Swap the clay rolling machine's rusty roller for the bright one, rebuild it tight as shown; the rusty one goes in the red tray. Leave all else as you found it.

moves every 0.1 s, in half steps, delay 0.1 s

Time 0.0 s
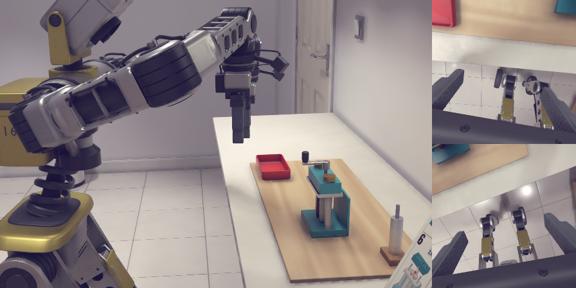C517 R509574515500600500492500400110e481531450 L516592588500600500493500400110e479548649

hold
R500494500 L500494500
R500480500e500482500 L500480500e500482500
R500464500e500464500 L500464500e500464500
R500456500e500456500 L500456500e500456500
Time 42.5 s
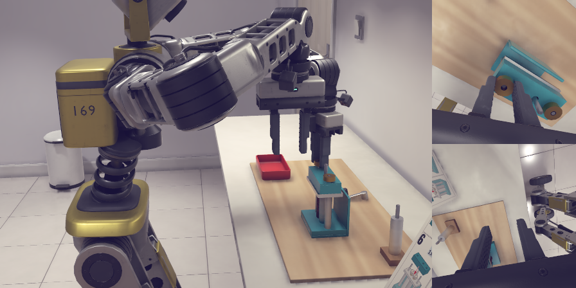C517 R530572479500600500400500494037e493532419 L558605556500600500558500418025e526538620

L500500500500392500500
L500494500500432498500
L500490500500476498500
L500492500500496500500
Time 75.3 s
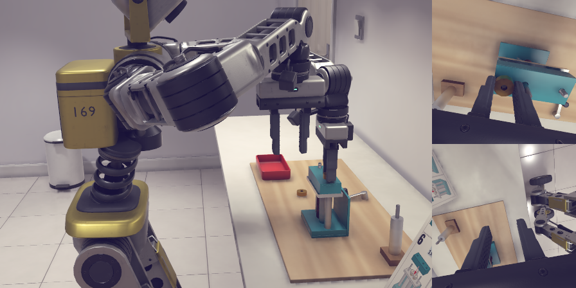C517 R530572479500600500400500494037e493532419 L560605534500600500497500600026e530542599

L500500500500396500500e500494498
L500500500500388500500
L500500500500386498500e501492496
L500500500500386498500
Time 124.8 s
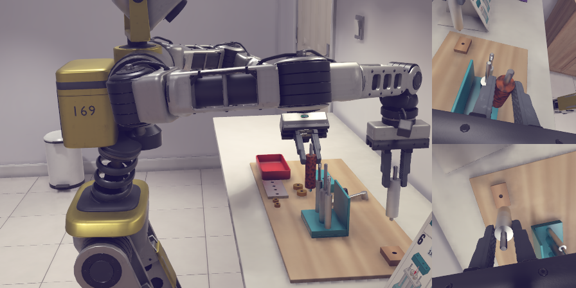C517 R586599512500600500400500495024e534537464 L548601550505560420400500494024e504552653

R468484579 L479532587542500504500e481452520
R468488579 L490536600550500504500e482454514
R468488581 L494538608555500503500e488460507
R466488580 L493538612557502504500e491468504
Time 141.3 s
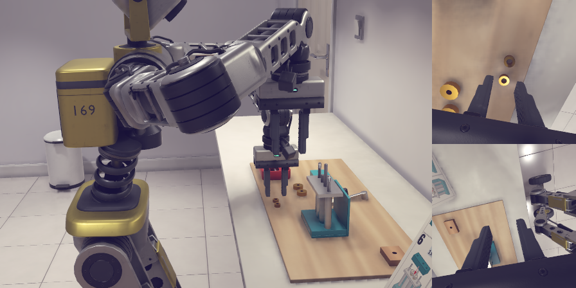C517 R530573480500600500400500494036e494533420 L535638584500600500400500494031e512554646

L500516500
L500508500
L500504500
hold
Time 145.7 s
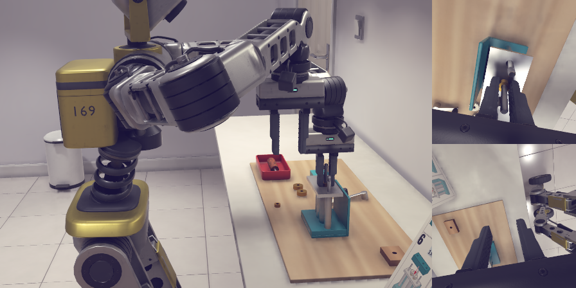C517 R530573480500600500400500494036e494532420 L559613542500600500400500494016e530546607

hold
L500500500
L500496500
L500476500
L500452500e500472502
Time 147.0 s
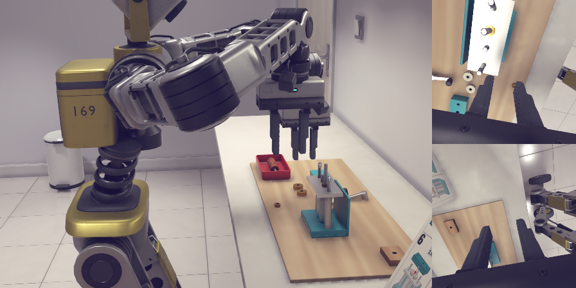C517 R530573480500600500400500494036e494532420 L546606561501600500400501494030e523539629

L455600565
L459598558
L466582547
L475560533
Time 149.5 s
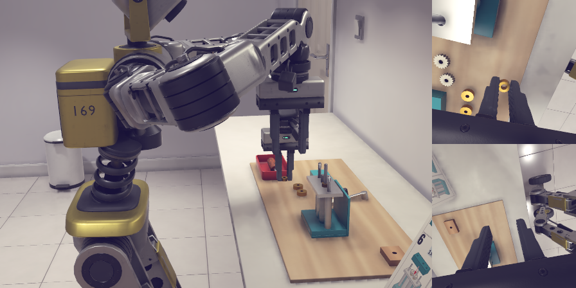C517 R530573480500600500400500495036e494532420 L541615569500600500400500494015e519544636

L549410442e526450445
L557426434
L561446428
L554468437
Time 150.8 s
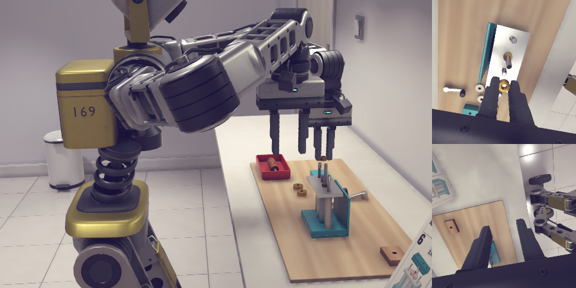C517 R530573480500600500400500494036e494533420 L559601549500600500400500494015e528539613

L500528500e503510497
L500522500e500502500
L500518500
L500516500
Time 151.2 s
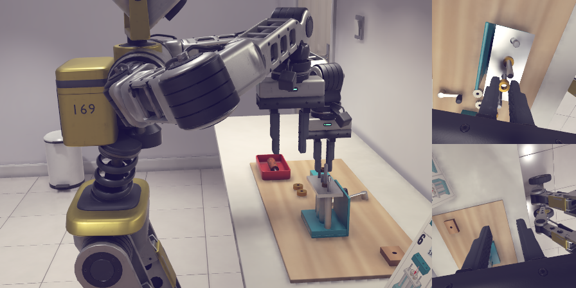C517 R530573480500600500400500495036e494532420 L559608549500600500400500494015e529542613

L500508500
hold
hold
L500508500
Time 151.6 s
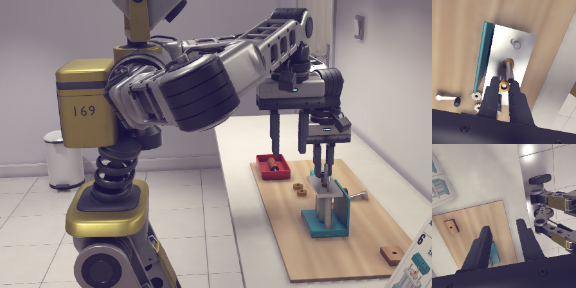C517 R530573480500600500400500494036e494532420 L559610548500600500400500494015e529542613

L500516500
L500516500
L500512500
L500508500
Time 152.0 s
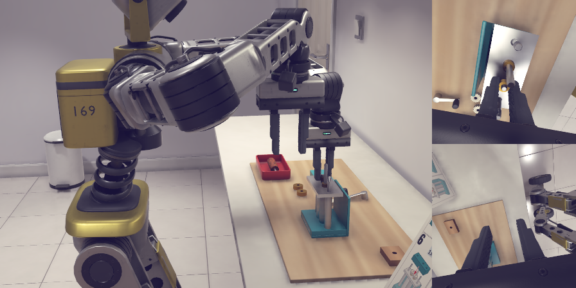C517 R530573480500600500400500494036e494532420 L559612549500600500400500494015e529544613

L500506500500500500512
hold
hold
hold
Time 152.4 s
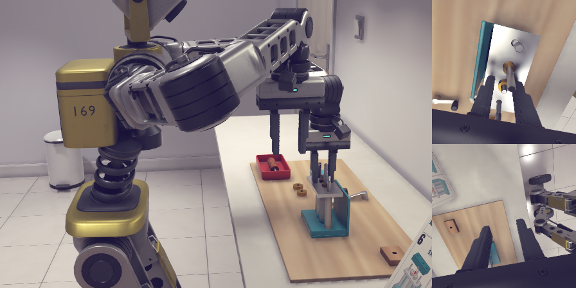C517 R530573480500600500400500494036e494532420 L559613549500600500400500494027e529545613

L500496500
L500480500
L500458500
L501438506
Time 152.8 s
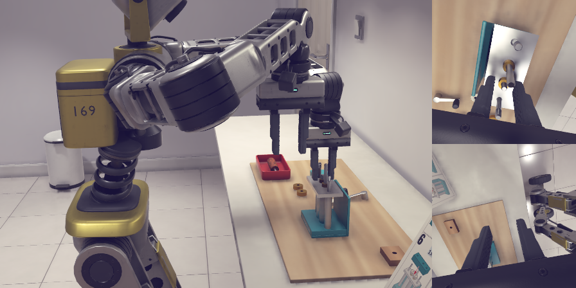C517 R530573480500600500400500494036e494532420 L559609549500600500400500494027e529542613

L503434515500500500505
L508452541
L514480569500500502504e483486552
L516516584e479502563
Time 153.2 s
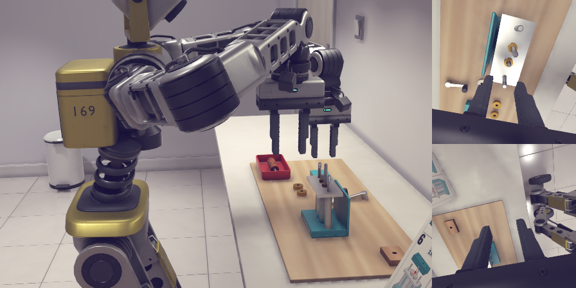C517 R530573480500600500400500494036e494532420 L560599555500600500400500494036e527538617

L517548589
L514574584
L514586578500500498504
L513594571
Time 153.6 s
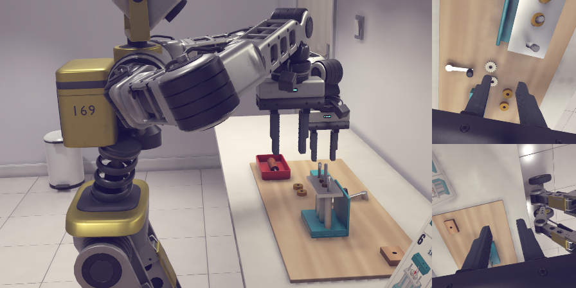C517 R530573480500600500400500494036e494532420 L564613576500600500400500494040e521545633

L513592563e486540523
L510576550e490532514
L506554536e494524509
L502530519
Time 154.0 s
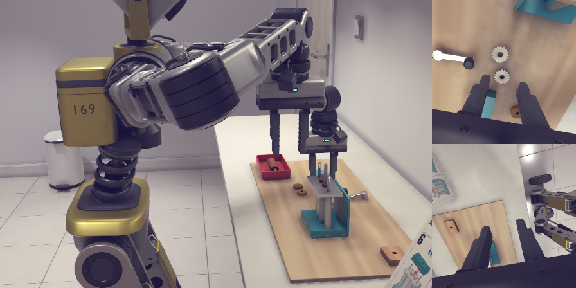C517 R530573480500600500400500495036e494532419 L566630587500600500400500494040e519552637

L502508507500500500500
L500500500
hold
hold
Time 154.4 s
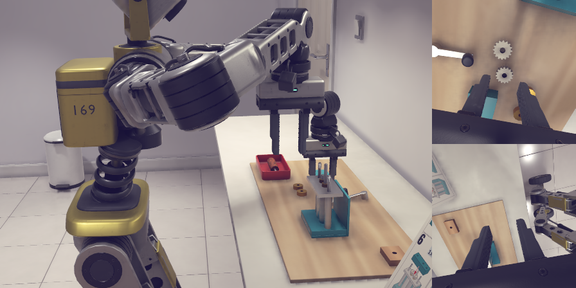C517 R530573480500600500400500494036e494532420 L566631588500600500400500494040e519553637

hold
L500522498
L500542498
L498542500
L500528500
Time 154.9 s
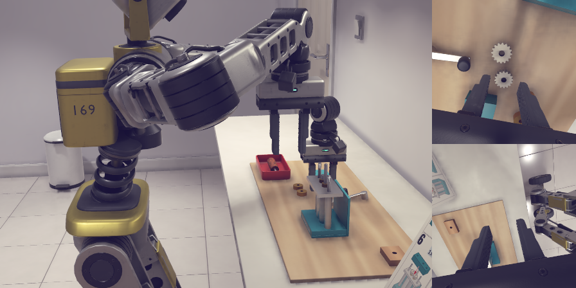C517 R530573480500600500400500494036e494532420 L566636587500600500400500494040e519555636

L500516502
L500508500500500500460
L500504500
hold
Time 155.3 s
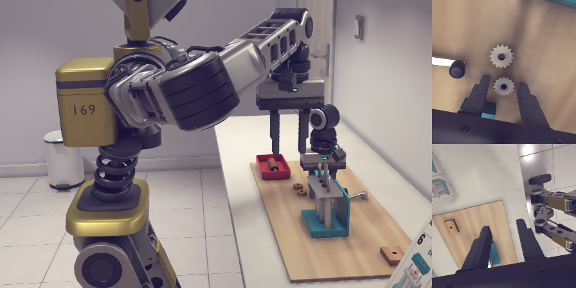C517 R530573480500600500400500494036e494532420 L566640588500600500400500494024e519558635

hold
L500496500
L500480500
L500458498
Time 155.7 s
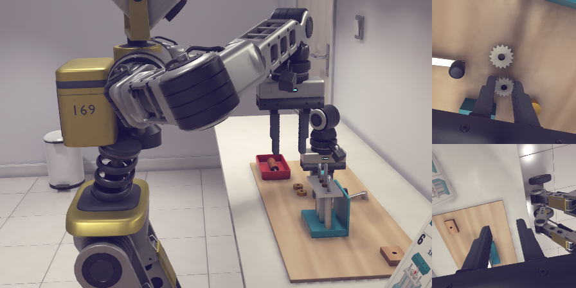C517 R530573480500600500400500494036e494532420 L566639588500600500400500494024e519558635

L498434489e503460505
L497416477
L495406462
L492402449
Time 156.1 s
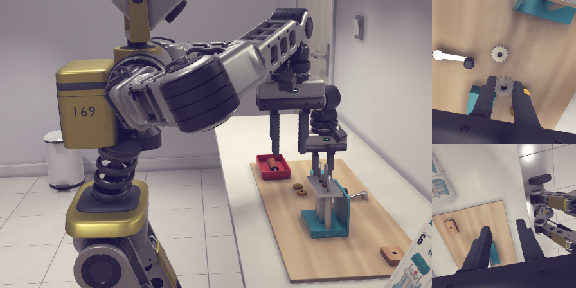C517 R530573480500600500400500494036e494533420 L566624584500600500400500494024e519550636

L490406438
L490414430
L487428417e524460444
L486444406
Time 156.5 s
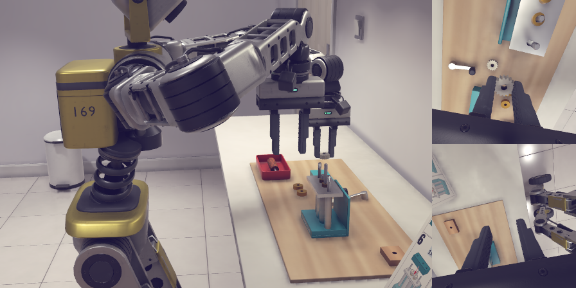C517 R530573480500600500400500494036e494532420 L564604570500600500400500494024e522542630

L486464398
L484482397
L486492414
L490498438e508492450
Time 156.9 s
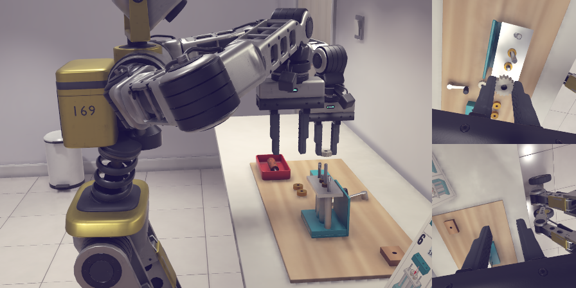C517 R530573480500600500400500494036e494532420 L560597548499600500400499494024e528537614

L495500468e505496470
L500500490e500496492
hold
hold
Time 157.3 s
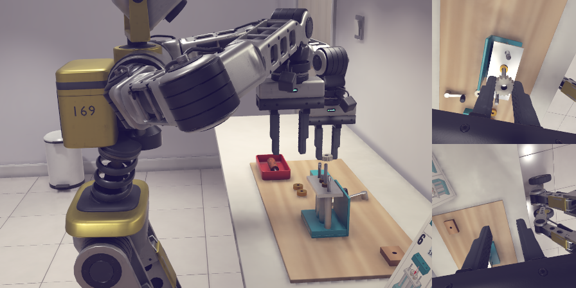C517 R530573480500600500400500494036e494532420 L559597542499600500400499494024e529536607

L500506500
L500514500
L500518502500500498500
L500516500
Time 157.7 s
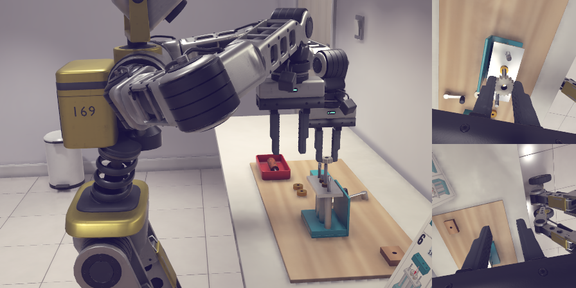C517 R530573480500600500400500494036e494532420 L559599542500600500400500494024e529537607

hold
L500504500
hold
hold
L500516500
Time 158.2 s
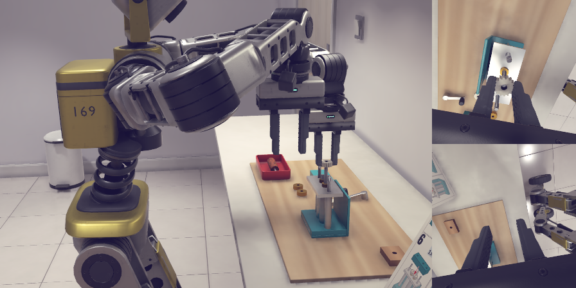C517 R530573480500600500400500494036e494532420 L559600542500600500400500494024e529538607

L500534500
L500540500
L500536500
L500528500
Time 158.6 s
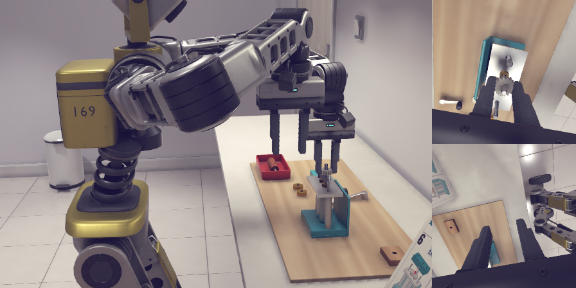C517 R530573480500600500400500494036e494532420 L559606542500600500400500494024e530541607

L500518500
L500512500
L500508500500500500514
hold
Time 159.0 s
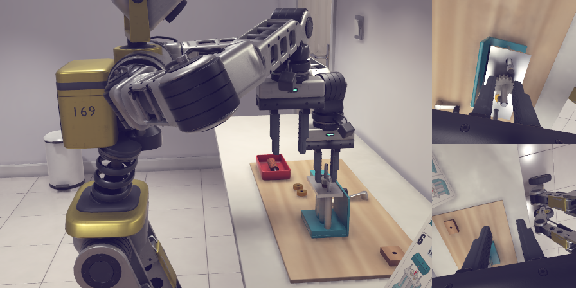C517 R530573480500600500400500494036e494532420 L559611542500600500400500494024e530544607

hold
hold
L500496500
L500476500
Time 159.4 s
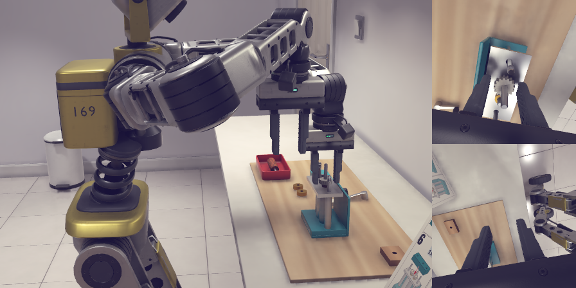C517 R530573480500600500400500494036e494532420 L559611542500600500400500494038e530544607

L500452500
L501434504
L503428513
L512446542e490466534
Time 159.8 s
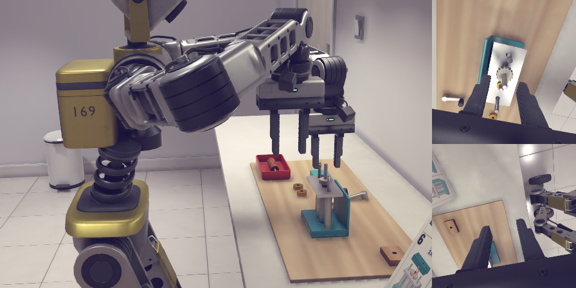C517 R530573480500600500400500494036e494532420 L560598543501600500400501494038e529538608

L522476571500500500503
L527512591
L526544595
L525574584
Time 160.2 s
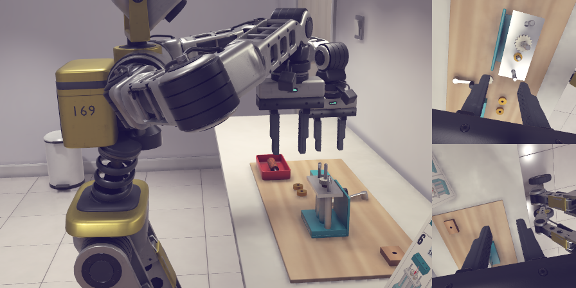C517 R530573480500600500400500494036e494532420 L564598559501600500400501494041e527536618

L520596569e489544538
L517608556e495546521
L515606547
L511590538
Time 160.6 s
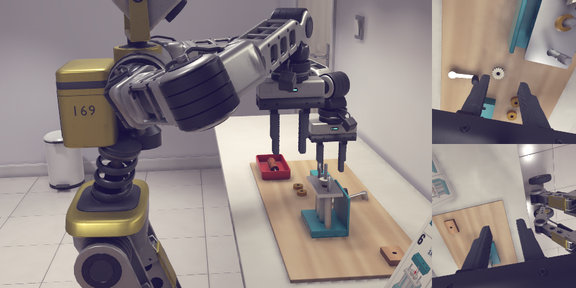C517 R530573480500600500400500494036e494532420 L569619573500600500400500494041e524546627

L508566527500500500500
L503534513
L501510504
hold
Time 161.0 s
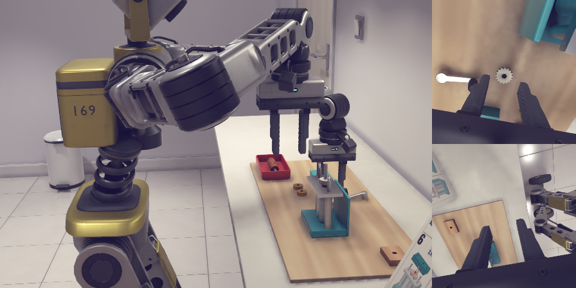C517 R530573480500600500400500494036e494532420 L570631578500600500400500494041e523554628

hold
L498524500
L498544500
L498542500
L500528500
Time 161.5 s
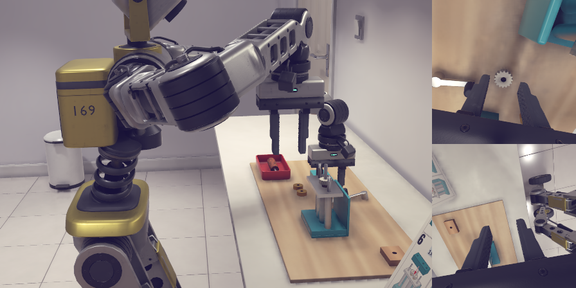C517 R530573480500600500400500494036e494532420 L570636578500600500400500494041e523556628

L500516500
L500508500500500500460
L500504500
hold
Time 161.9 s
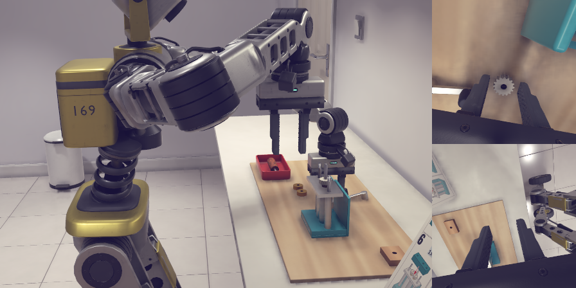C517 R530573480500600500400500494036e494532420 L570640578500600500400500494027e523559627

L500500500
L500496500
L500478500
L500456498e503472505
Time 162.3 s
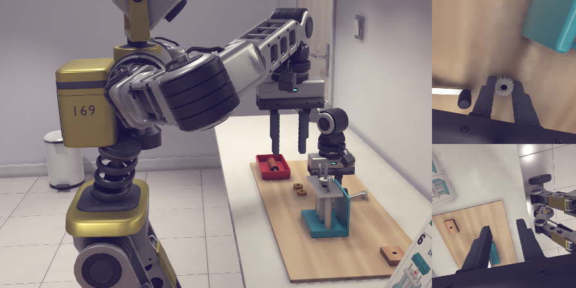C517 R530573480500600500400500494036e494532420 L570640578500600500400500494024e523559627

L498432491e502458507
L494414484e503454505
L490402475e504450501
L486396464
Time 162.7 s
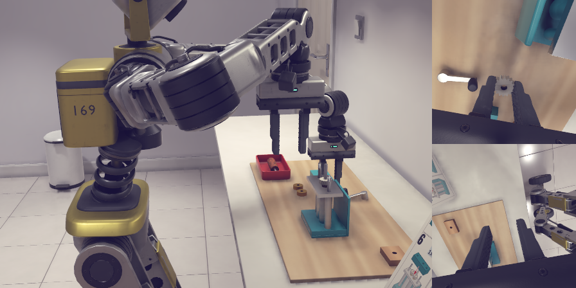C517 R530573480500600500400500494036e494532420 L569623575500600500400500494024e523548629

L483398451
L480406439
L473428425
L468450414e515466446
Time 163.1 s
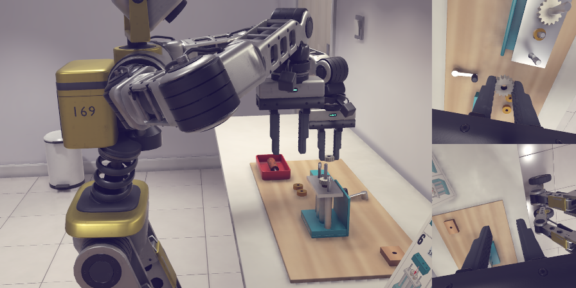C517 R530573480500600500400500494036e494532420 L565602564500600500400500494024e526539622

L471474423e516478444
L479490441
L489500469
L496500491
